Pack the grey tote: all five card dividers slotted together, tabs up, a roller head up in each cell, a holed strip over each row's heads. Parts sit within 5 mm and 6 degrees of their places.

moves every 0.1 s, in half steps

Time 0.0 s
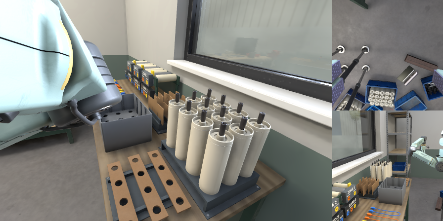C526 R475546217500600500557500418120e471519301

hold
R500494500
R500480500e500482500
R500466500e500464500
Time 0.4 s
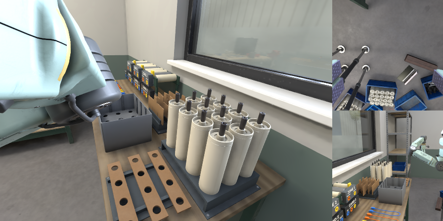C526 R475543217500600500557500418120e471517301

R500458500e502456501
R500466500e502464501
R500482500e500478500
hold
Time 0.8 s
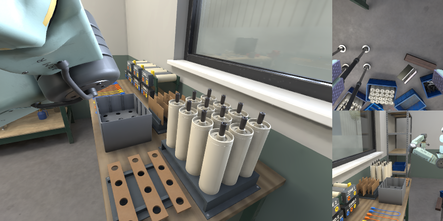C526 R475538217500600500557500418120e471509301

hold
R500498500
hold
hold
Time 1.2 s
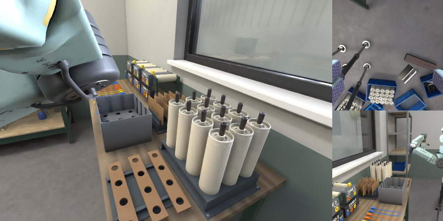C526 R475537217500600500557500418120e471509301

B502499503
B506496511
B511492523
B517488535
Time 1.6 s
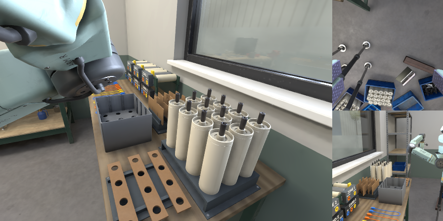C526 R481537223500600500560500420120e472509305

B522485545
B527482554
B531480561
B535478568
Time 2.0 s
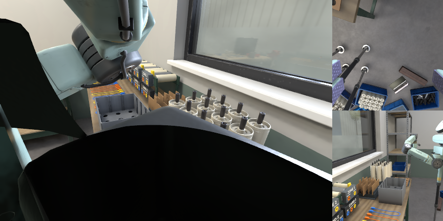C526 R498537247500600500573500431120e475509325

B537477573
B538477575
B539477576
B539476576
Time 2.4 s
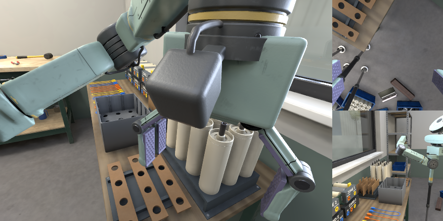C526 R514537283500600500586500449120e475509354

B537477573
B535478569
B531480563
B527483554
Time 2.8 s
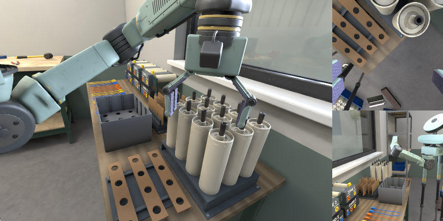C526 R521537318500600500595500468120e469510380

B522486545
B517489534
B511492523
B506496512
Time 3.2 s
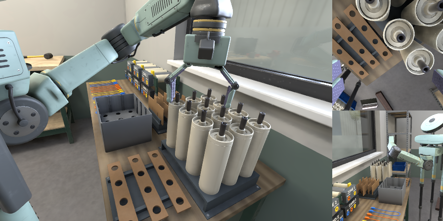C526 R522537334500600500597500476120e463510394

hold
hold
hold
hold
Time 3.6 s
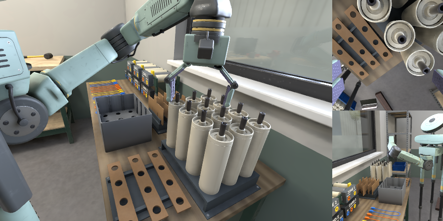C526 R522537335500600500597500477120e462509394

hold
R499500504500500500460
R498500521500496500460
R496500544500490500460
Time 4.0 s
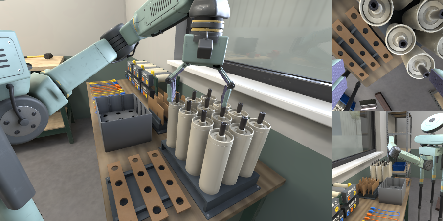C526 R522537338500600500598500479111e462510395

R492500572500486500460
R491502591500482500460
R489502601500480500460e431488529
R489502603500478500460e429482524
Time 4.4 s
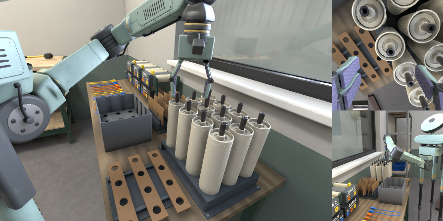C526 R520538358500600500600500492075e451510402

R487500606500478500460
R490502605500480500460
R491502608502478501462
R488500605502478501500
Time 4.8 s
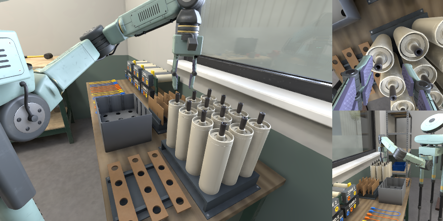C526 R518538378500600499600500507043e439511406

R488500605502478501500
R489504607502478501500
R491514603502480501500e468496505
R489526603501478498500e466490504
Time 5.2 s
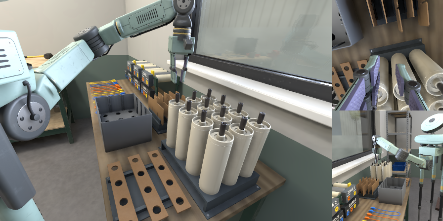C526 R516539400499600499597501522024e432512408

R489538596501480498500e474502507
R490550593503482499500
R492560589502484501500
R492562583502484501500
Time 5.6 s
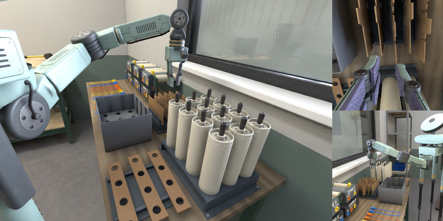C526 R513549421500600499593500536024e428515411

R494566573502484501500
R495568558501486498500
R497560535
R499544515
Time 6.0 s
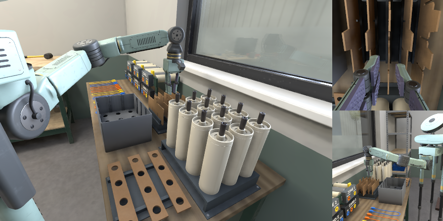C526 R512564434500600499590500544024e426522413

R499522502
R500508500
hold
hold
R503512499
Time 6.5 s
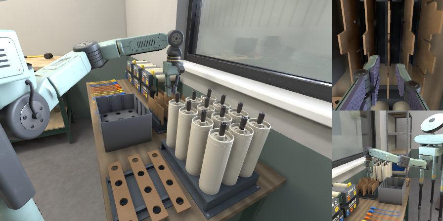C526 R512566434500600500590500544024e426524414

R503528499
R502540501
R500544500
R500538500
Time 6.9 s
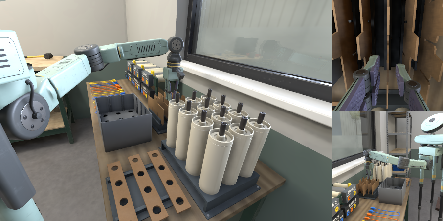C526 R512574434500600500590500544024e425527415

R500528500
R500516500
hold
hold
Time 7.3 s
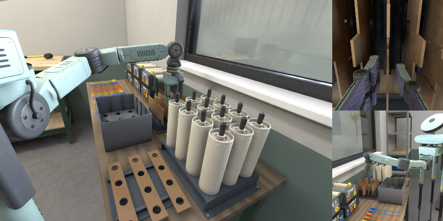C526 R512578434500600500590500544024e425529415

R500498500500500500476
hold
hold
R500500500
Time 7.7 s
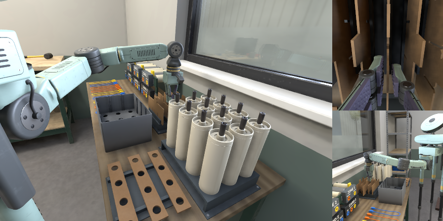C526 R512578434500600500590500544008e425529415

hold
hold
hold
hold
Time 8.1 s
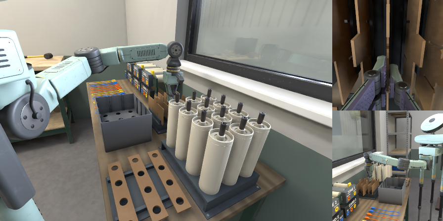C526 R512578434500600500590500544002e425529415

hold
hold
R500480500
R500456500
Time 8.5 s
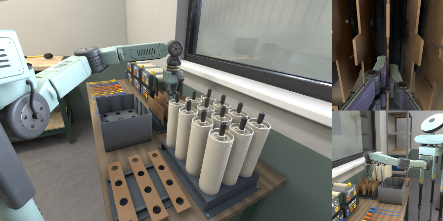C526 R512575434500600500590500544002e425529415

R500428500
R500410500
R500400500
R499400497
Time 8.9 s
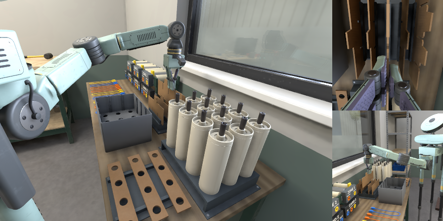C526 R512556434500600500590500544002e427520412

R484416492
R464442482
R438468472
R420488463
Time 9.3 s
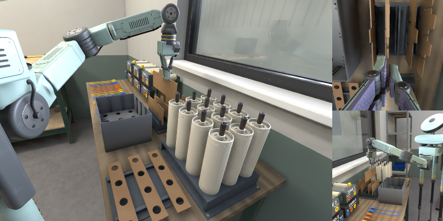C526 R503545429501600500590499544002e422513411

R408498456497500501500
R406502454496500500500
R406502454
R404502455496500500500
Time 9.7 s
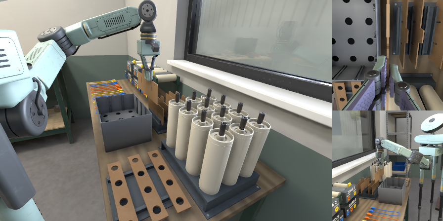C526 R482544420501600500590499544002e400514410

R404500455e401490469
R404500453496500500500e400484460
R405500451
R404502453
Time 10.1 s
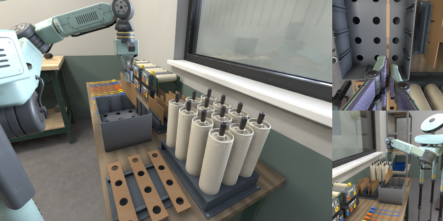C526 R464544411502600498590499544002e378513402

R417504460496500500500e419510459
R429506467e427492449
R453516478e448494461
R476524489e473504481
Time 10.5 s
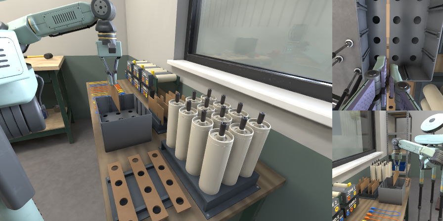C526 R449547403502600497590500544002e363513393

R493520497
hold
hold
hold
R500512500
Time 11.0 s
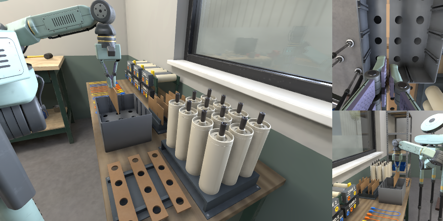C526 R448549403501600497590500544002e362514393

R501522498499500497500
R500524500
R499518502
R499514502
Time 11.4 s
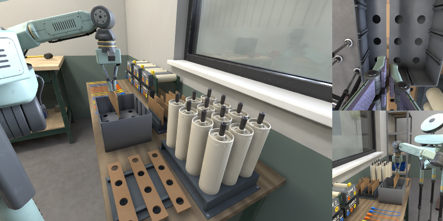C526 R448553403502600496590500544002e361517393

R499512502502500501500
R500514500504500501500
R501518498505500504500
R504528495
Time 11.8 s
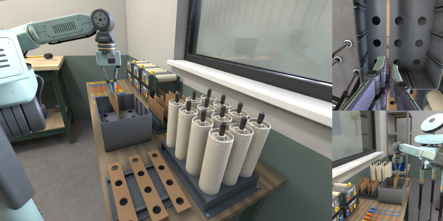C526 R448555404502600497590499544003e361517393

R505540491505500504500
R505552491
R503556493
R502562494502502501500
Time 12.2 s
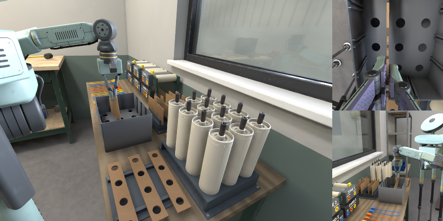C526 R448562403501600499589500545003e360520394

R504572491
R504588489
R503504503500500500500
R503504503
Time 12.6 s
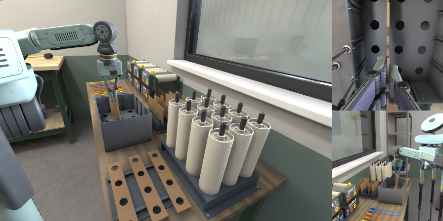C526 R448563404500600502589499545002e360519394

hold
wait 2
R501502498
R500500500
R501498498
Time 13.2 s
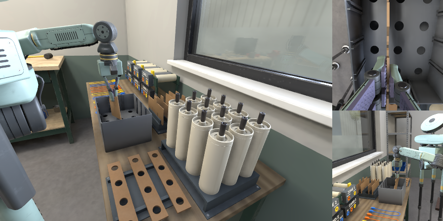C526 R448563405500600502589499545002e360519394

R501492496502502501500
R502484494506502502500
R503482493507502505500
R503482493509500505500
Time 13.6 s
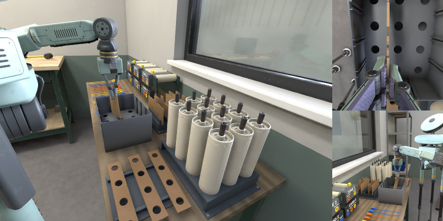C526 R449560403498600506590499544002e361517393

R503482493511500506500
R503478493514500508500
R503478493514500508500
R503478493514500508500
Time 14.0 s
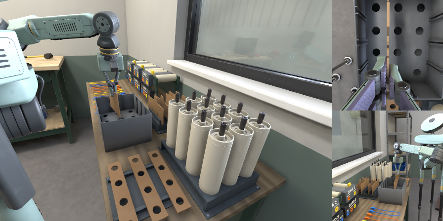C526 R450556402493598516590499544002e364510392

R501478496514502508500
R501478498514502508500
R501480498514500508500
R500484500512500507500
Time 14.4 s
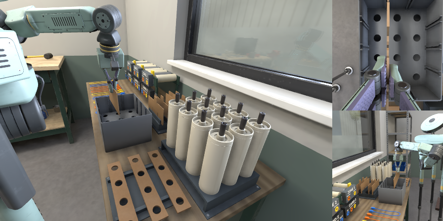C526 R450552401488596526590500543002e367504391

R496486505511500506500
R495488509507500505500
R495492507504500501500
hold
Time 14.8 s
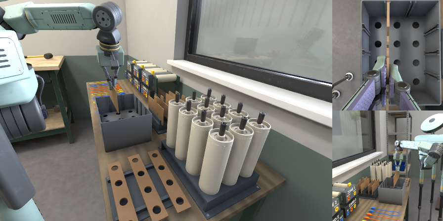C526 R449549402485594531590500543002e368501390

R500500500
hold
R500502500
R500510500
R503518499
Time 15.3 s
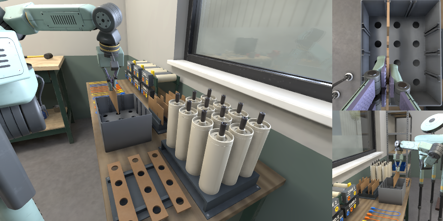C526 R449550402485594531590500543002e368501390

R503522499
R499520502
R497514503
R499510504
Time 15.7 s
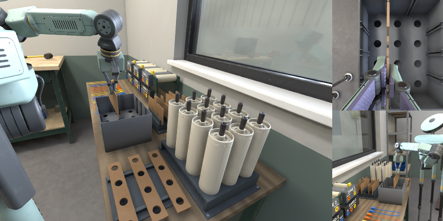C526 R449554403485594531590500544002e368502391

R499512502504500501500
R503514499506500502500
R501518496506500502500
R501518496504500501500
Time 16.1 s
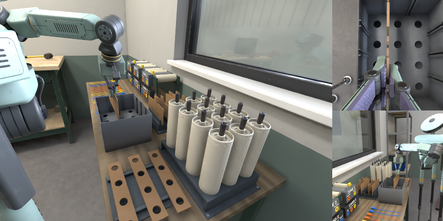C526 R449557402484593534590500544002e369502391

R501510498
hold
hold
R501514498502500501500
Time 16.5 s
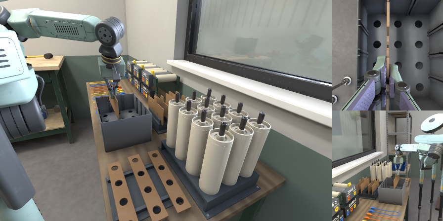C526 R449558402483592534590500544002e369502391

R501528496504500501500e510516519
R503538497e511536532
R503544499e509536527
R500552500e506528517
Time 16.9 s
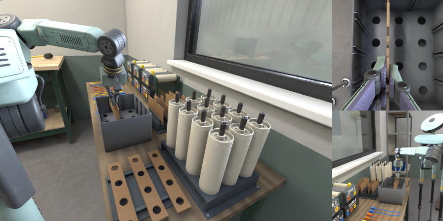C526 R450567402483592536590500544002e371507396

R500556500500502500500
R500554500
R500546500500500500518
R500524500
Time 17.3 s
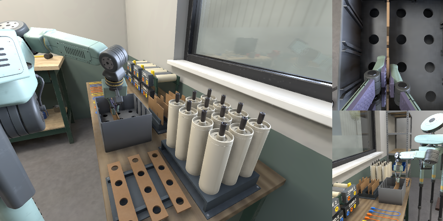C526 R449578402482592536590500544005e373511399

R501508498
hold
R500500500
hold
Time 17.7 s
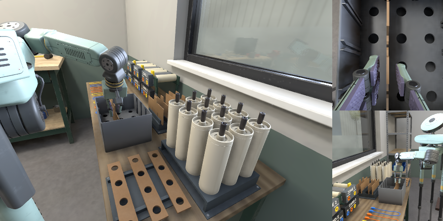C526 R450578401482592536590500544024e373511399

hold
hold
R500478500
R500454500
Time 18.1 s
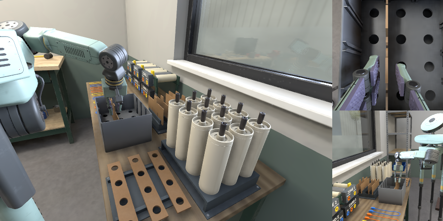C526 R450575401483592536590500544024e372511399

R504434501
R509428505
R530446516496500499500
R553472529493500497500
